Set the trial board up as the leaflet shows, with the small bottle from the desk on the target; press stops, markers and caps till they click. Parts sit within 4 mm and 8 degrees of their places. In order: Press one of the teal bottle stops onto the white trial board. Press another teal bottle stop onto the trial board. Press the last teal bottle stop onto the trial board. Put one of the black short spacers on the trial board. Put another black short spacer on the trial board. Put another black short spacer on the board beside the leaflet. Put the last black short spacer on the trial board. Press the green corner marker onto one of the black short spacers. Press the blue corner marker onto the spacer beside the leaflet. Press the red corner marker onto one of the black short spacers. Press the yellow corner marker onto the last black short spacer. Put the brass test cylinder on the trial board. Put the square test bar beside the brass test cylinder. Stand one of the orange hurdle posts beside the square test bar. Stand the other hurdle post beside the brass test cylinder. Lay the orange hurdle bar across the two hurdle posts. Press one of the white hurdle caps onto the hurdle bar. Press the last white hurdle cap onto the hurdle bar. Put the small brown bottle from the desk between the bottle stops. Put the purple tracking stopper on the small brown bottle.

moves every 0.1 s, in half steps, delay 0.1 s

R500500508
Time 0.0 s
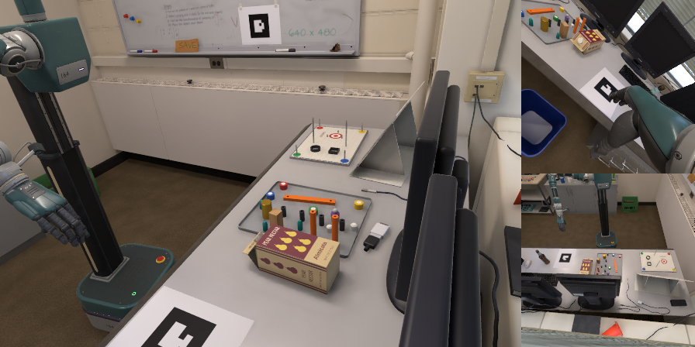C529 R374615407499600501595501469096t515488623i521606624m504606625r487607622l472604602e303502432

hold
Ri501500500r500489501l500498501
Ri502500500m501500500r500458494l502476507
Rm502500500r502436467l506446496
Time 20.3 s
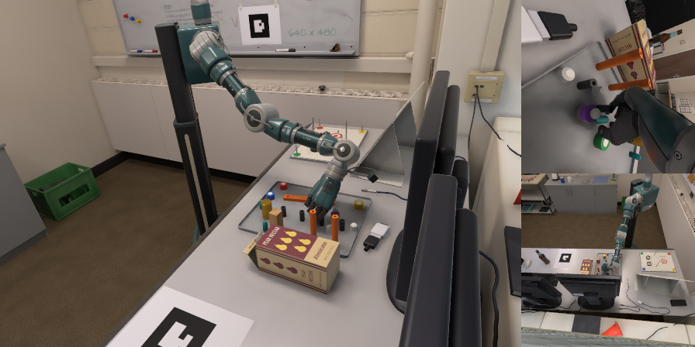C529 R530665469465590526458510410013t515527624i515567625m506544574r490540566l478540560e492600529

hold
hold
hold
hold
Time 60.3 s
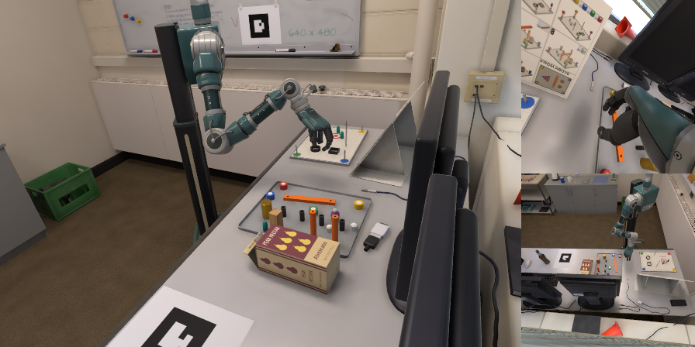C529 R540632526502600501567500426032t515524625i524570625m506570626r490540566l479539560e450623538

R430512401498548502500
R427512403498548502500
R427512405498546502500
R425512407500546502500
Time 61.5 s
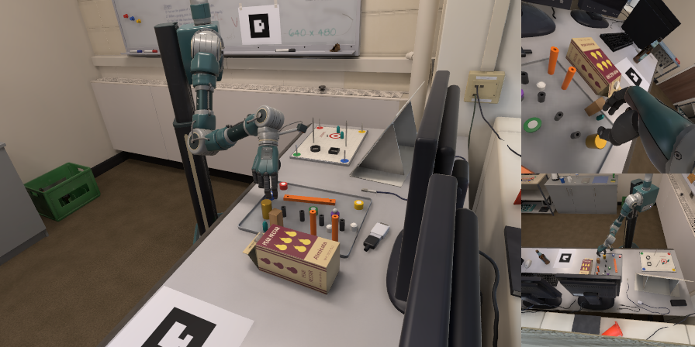C529 R498640472500600501481501402032t515524625i524570625m506570626r490540566l479539560e437622538

R459574463498522502500e492502508
R479570483498510502500
R490552494498504500500
R498526500
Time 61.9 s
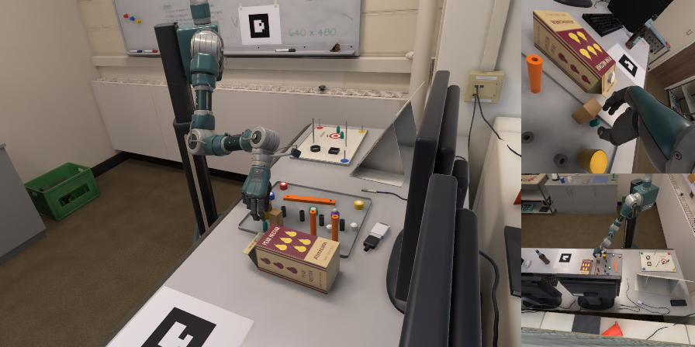C529 R488654462499600501464501407032t515524625i524570625m506570626r490540566l479539560e436623539

hold
hold
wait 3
R502498502
hold
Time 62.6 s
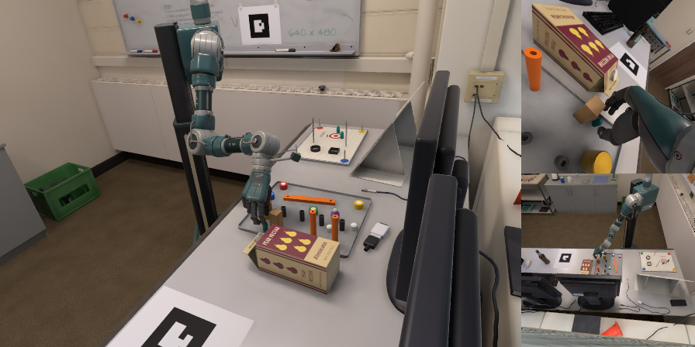C529 R488656462499600500464500407032t515524625i524570625m506570626r490540566l479539560e436623541

hold
hold
R498514504500502500500t500504500i500499501m500497500
R498530504t500506500i500496501m500494500
R498536504t500506500
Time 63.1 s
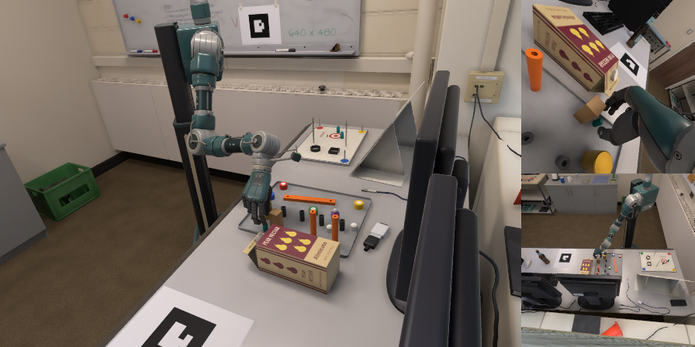C529 R488657462499600500464500407031t515524625i524570625m506570626r490540566l479539560e436623541

R500526502t500506500i500493500m500494500
R500514502500500500500t500505500i500493500m500494500
Rt500505500i500493500m500494500
Rt500505500i499493500m500494500
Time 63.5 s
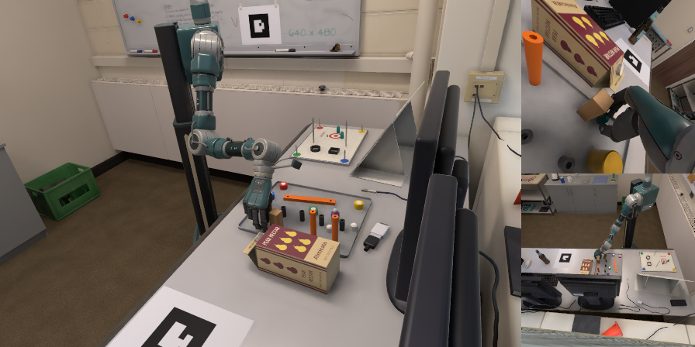C529 R488663463499600501463500407016t515532625i524563626m506562626r490540566l479539560e436624542

Rt500505500i499493500m500494500
Rt500502499i500497499m500499499
Rt500508497i499496498m500497498r500500499l500500499
Rt501515495i499494497m500495497r500500497l500500497
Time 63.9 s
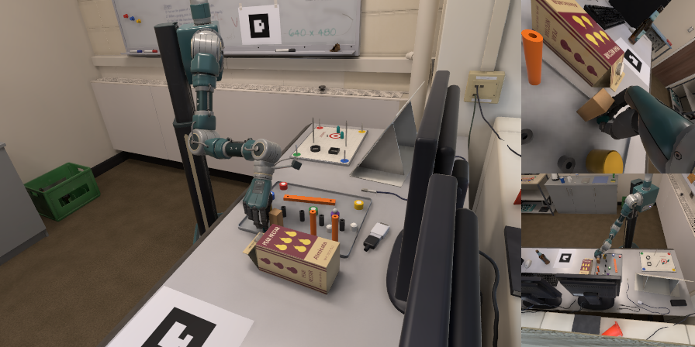C529 R488663463499600501463500407009t515533626i524558627m506557626r490540566l479539560e436624542

Rt502518494i498492497m500493497
Rr500500497
Ri498491497m499492497r500500497l501501498
Rl501501498
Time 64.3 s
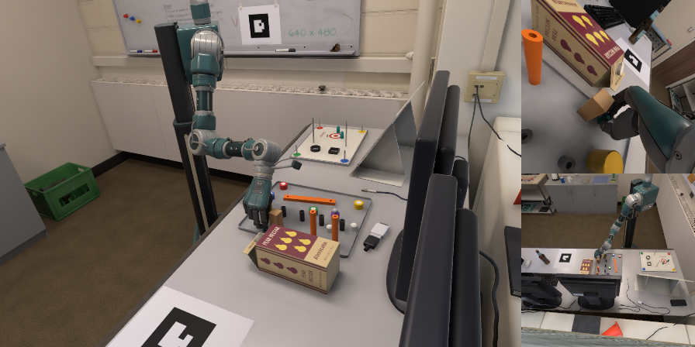C529 R488663463499600501463500407007t515536624i524558626m507557625r490540563l479540557e436624542

Rr500500497l501501498
Rr500500497l500500498
hold
Rr500501497l500500498
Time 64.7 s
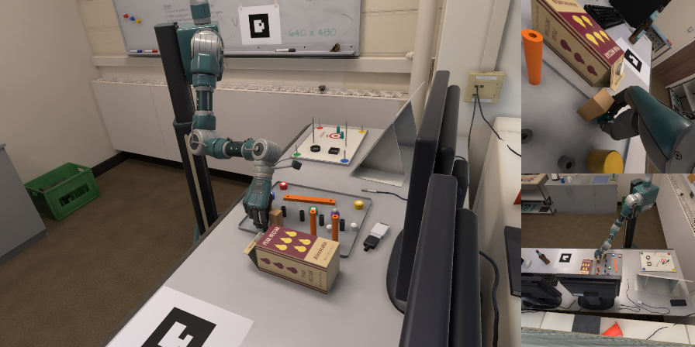C529 R488663463499600501463500407006t515536624i524558626m506557625r490540560l479541554e436624542

R500486502
R500462502
R504430506500496500500r499501499l500501499
R509404514500492500500e497486474
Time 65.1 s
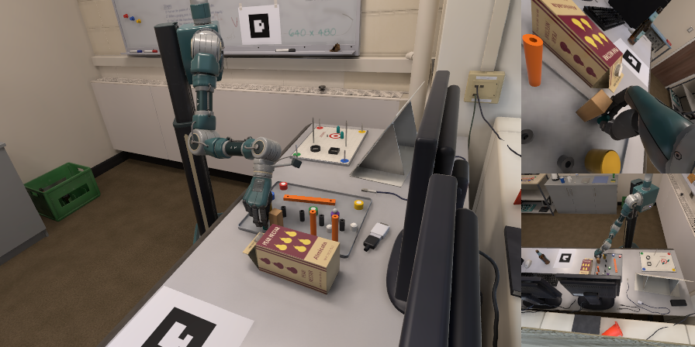C529 R488660463499600501463500407006t515536624i524558626m506557625r490541557l479541552e436624542

R525402531500482500500e495486476
R542422552500470500500r500501499e495492486
R559452574500458500500e494500500
R569478589500450500500
